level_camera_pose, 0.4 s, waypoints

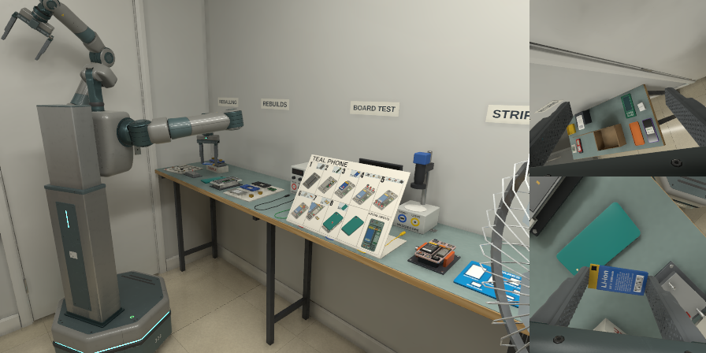R -338 419 1897, 0 100 0, -97 0 23, 77. L -1136 -194 1589, -67 75 5, 69 59 42, 128. Base. Camera 1345, 0 26 97, 100 0 0
R415605724500600500403500523077 L216451647433575505569559542128 B500500500

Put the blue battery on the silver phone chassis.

R435608699500600500404500471075 L216451647434575505569559542128
